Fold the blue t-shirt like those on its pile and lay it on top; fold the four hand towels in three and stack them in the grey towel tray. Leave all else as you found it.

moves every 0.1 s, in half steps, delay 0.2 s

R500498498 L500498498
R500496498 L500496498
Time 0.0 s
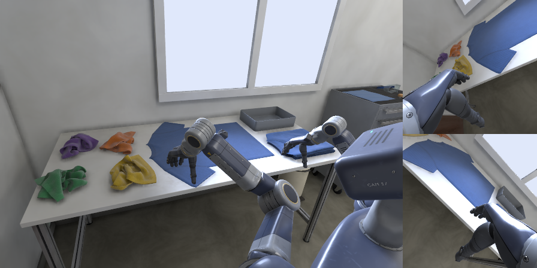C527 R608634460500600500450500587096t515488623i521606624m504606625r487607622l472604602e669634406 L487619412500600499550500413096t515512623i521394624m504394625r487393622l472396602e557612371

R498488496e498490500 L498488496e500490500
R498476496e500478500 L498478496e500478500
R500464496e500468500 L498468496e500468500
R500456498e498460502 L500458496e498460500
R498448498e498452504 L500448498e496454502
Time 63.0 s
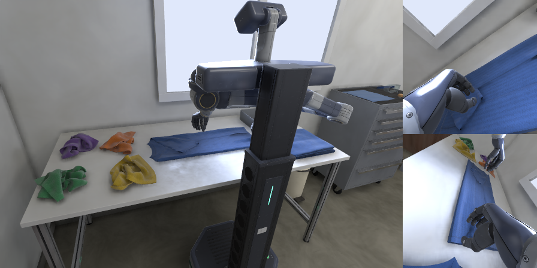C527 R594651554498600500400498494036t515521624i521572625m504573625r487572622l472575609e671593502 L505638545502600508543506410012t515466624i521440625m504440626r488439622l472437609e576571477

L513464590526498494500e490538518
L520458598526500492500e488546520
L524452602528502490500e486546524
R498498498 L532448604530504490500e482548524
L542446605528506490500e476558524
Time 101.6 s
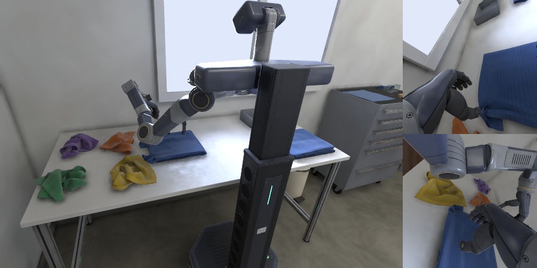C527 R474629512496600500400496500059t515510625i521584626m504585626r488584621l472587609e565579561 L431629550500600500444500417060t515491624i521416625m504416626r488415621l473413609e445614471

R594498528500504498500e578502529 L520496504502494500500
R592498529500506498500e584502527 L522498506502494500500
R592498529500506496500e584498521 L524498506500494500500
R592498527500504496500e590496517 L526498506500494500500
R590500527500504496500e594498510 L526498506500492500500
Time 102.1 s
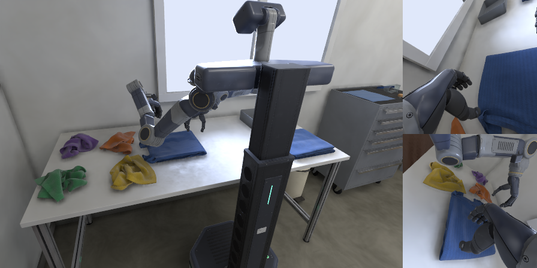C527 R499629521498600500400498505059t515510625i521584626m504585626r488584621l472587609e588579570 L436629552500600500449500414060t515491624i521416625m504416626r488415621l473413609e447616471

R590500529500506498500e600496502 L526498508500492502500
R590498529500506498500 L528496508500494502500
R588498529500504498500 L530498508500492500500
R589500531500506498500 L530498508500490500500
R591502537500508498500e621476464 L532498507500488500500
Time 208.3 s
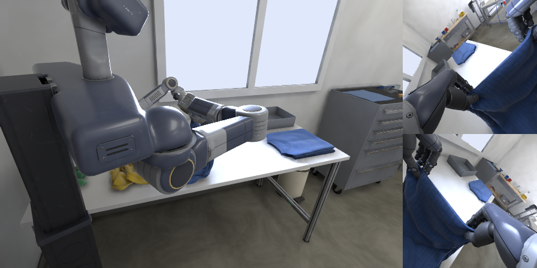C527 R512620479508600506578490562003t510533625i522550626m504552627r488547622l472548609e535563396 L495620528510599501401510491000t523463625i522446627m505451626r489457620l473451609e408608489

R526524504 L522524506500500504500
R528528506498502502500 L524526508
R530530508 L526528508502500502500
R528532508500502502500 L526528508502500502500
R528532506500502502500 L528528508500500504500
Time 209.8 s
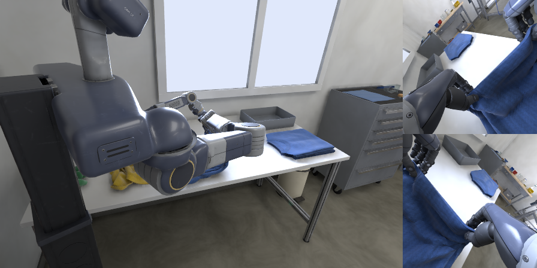C527 R534644487502600502580497560003t510532625i522550626m504552627r488547622l472548609e534577395 L516644535503600500400503490000t523463625i522446627m505451626r489457620l473451609e427606490

R528534506498502502500e486514510 L524530506500500502500
R526536506 L524532506500500502500
R526534504498502502500 L524532508500500504500
R524534504498502504500 L524532506
R522534504 L522528506502500502500
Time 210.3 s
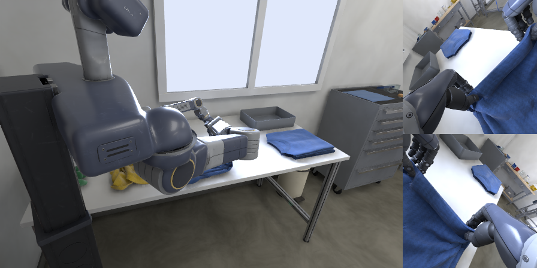C527 R541653489500600500581500558003t510532625i522550626m504552627r488547622l472548609e531581397 L523654538499600500400499491000t523463625i522446627m505451626r489457620l473451609e437602489

R522530504500504502500 L520528506502500504500
R516524502 L516520504
R512518498500502500500 L510514500
R506510496
L500500496
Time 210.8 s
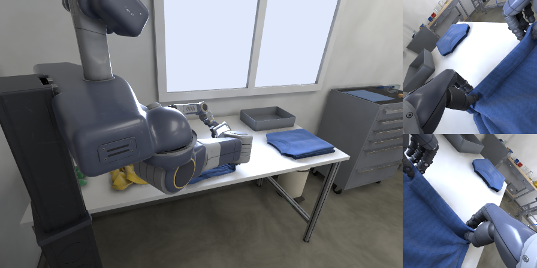C527 R546661491497600499583503556003t510532625i522550626m504552627r488547622l472548609e527586400 L528661540497600500400497491000t523463625i522446627m505451626r489457620l473451609e448597487

hold
hold
hold
hold
hold
R502502494
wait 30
Rt510546477i496476487m502484491r501495497l500501500 L496494496t499458477i496528486m500511493r500500499l499500501
R500500496t508531487i498489494m501495495r499505499l498507501 Lt496473488i498514494m499501497r498491502l498492502
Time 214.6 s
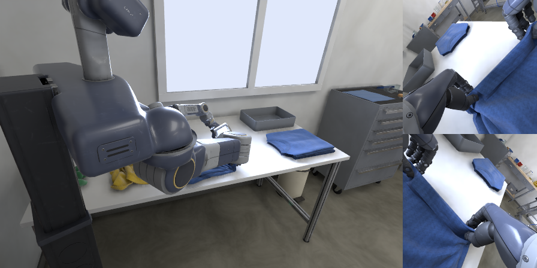C527 R546661491497600499583503556003t510532625i522550626m504552627r488547622l472548609e526586400 L529662540497600500400497491000t523463625i522446627m505451626r489457620l473451609e449597487

R500498496500500498500t505504498i499511500m501513500r499515501l498518501 L496494498t493501498i499491500m499485500r498477503l498482501
Rt505487500i499523499m501520498r500522500l500524500 L498494498500498498500t492518500i499481499m500481500r499475502l500476500
R502498494t504482501i500521499m500516498r501518500 L498492496t493521500i500485498m501484499l501483499
R500496496500500498500t502482500i500516498m500512498r501510499 L496494494500500498500t496518500i500486498m500487500r501490499l502491499
Rt500493500i500505500m500505500r500506499l501505499 L498492494t499506500i500495499m500493500r500494500l501496499
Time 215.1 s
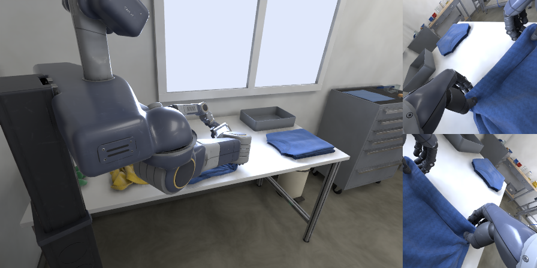C527 R546661491498600499583502556031t515524624i521571625m504570625r487569622l471572610e526586400 L528661540498600500401498490030t516476624i521430626m504432625r487431622l471427610e448597487

R498496496502500498500t500499500i500500501l501503500 L498494494500500498500t500500501i500498500r500496500
Rt499502500i500498501r500502500 L498494494t501498500
R500496496i500498500m500499500 L498494494
Rt500501500 Li500501500
hold
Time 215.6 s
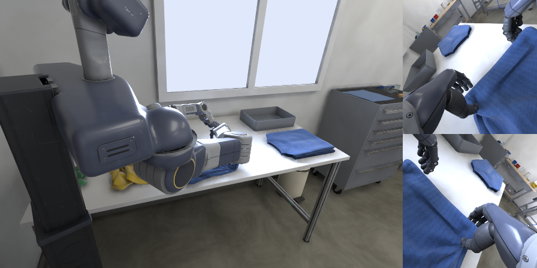C527 R546660491500600499583501556041t515519624i521575625m504575625r488575621l472577609e527586399 L528660540499600500400499490041t515481624i521425625m504425625r487425622l472423609e446598488

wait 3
R500498494 L498496492
hold
L498496492
hold
hold
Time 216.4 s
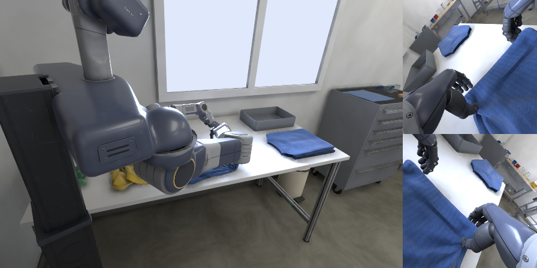C527 R547660490500600499583501556040t515519624i521574625m504574625r488575621l472577609e527585399 L528659539499600500400499490040t515481624i521426625m504425625r487425622l472423609e446599488

L500496496500500498500
hold
L498498496
hold
R500496496 L498494496
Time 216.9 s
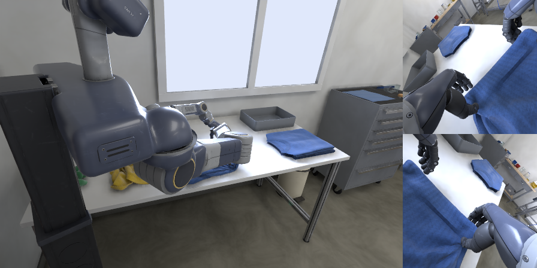C527 R547660490500600499583501556040t515519624i521574625m504574625r488575621l472577609e527585399 L528659539500600500400500490040t515481624i521426625m504425625r487425622l472423609e445599488

R498482496 L498482496
R496466496 L496468498
R494450498e510472500 L494454498e490484512
R492436498e514464498 L492440496e486482516
R488430494502500498500e516464494 L490432494e482486514
R482428490e516466496 L484430492
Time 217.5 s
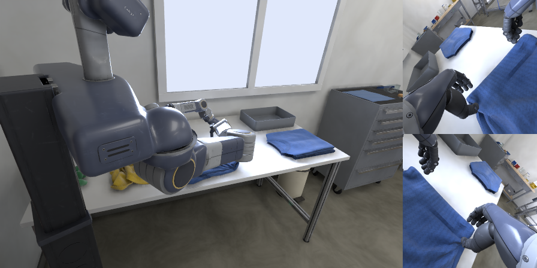C527 R546652491500600500583500556040t515519624i521574625m504574625r488575621l472577609e530580398 L528652540500600500400500490040t515481624i521426625m504425625r487425622l472423609e442597490

R476428486e514466494 L478428488
R470428486e510464498 L470430486
R466434485 L464434485
R464442485 L462442483
R470454486 L468452485
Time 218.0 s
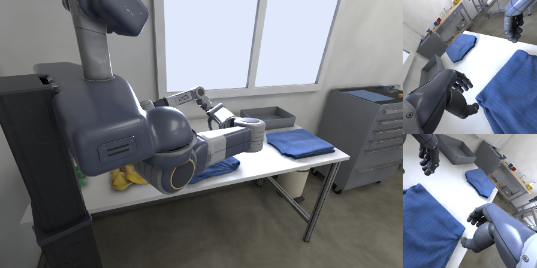C527 R540633488501600501583499556040t515519624i521574625m504574625r488575621l472577609e535570396 L522633538500600500400500490040t515481624i521426625m504425625r487425622l472423609e433596494

R478468488 L476466488
R488484492 L488482492
R496494496 L496494496500502500500
hold
hold
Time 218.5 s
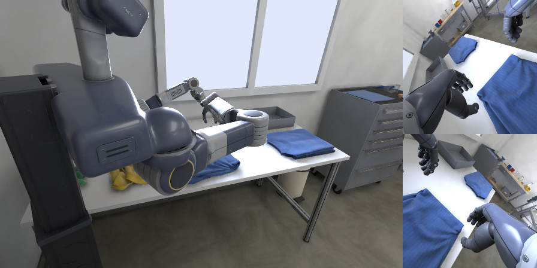C527 R533624486501600500583499556040t515519624i521574625m504574625r488575621l472577609e535566395 L516624535500600500400500490040t515481624i521426625m504425625r487425622l472423609e428596495

hold
hold
B501499501
R500498498 B503495506
B506490512
B509484518
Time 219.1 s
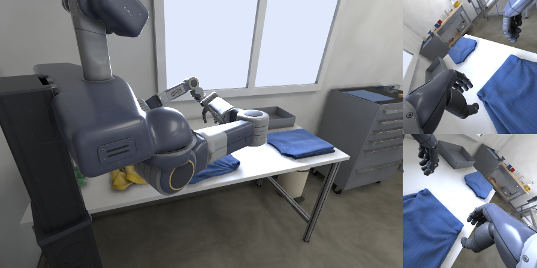C527 R533624486501600500583499556040t515519624i521574625m504574625r488575621l472577609e536566395 L516624535500600500400500491040t515481624i521426625m504425625r487425622l472423609e428596495

B513478524
B516473530
B519469536
B522465541
B525461546
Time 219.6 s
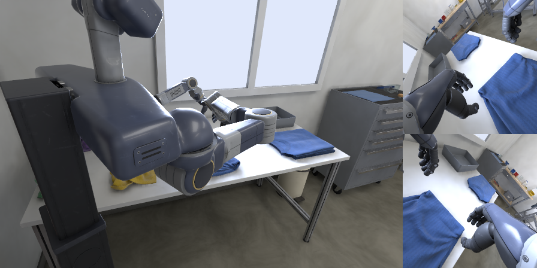C527 R535624490500600500577499564040t515519624i521574625m504574625r488575621l472577609e547566401 L513624538500600500402500482040t515481624i521426625m504425625r487425622l472423609e430596489

B527457551
B529453555
B532450558
B534447562
B536445565
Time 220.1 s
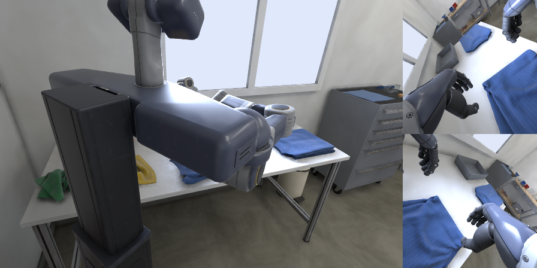C527 R537624500500600500564499577040t515519624i521574625m504574625r488575621l472577609e567566415 L507624542500600500407500463040t515481624i521426625m504425625r487425622l472423609e435596478

B537443567
B538442569
B539441570
B540440571
B540440571
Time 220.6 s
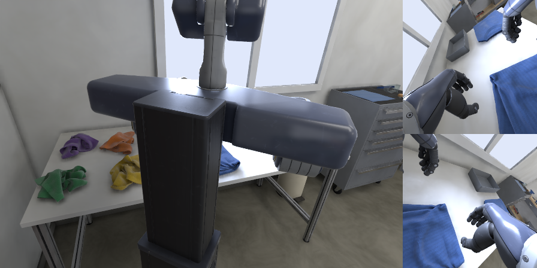C527 R538624513500600501542499591040t515519624i521574625m504574625r488575621l472577609e588566439 L498624546500600500419500441040t515481624i521426625m504425625r487425622l472423609e444596466

B539440571
B538441570
B538442569
B537444566
B535446564
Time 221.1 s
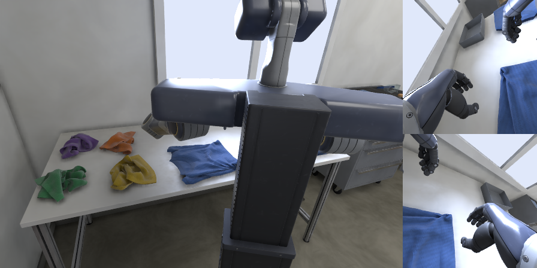C527 R535624527500600501516499599040t515519624i521574625m504574625r488575621l472577609e603566469 L487624548500600500438500421040t515481624i521426625m504425625r487425622l472423609e457596456

B533449561
B531451557
B529454553
B527458549
B524462545
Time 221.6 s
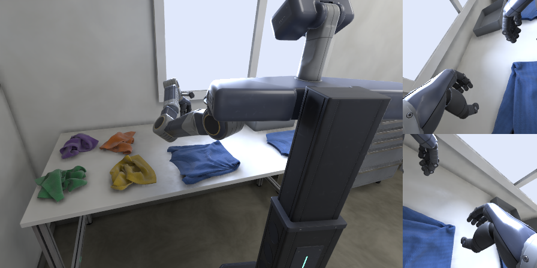C527 R529624538500600501492499600040t515519624i521574625m504574625r488575621l472577609e609566497 L478624547500600500458500409040t515481624i521426625m504425625r487425622l472423609e470596451

B521467539
B518471534
B514476528
B511481522
B508486516
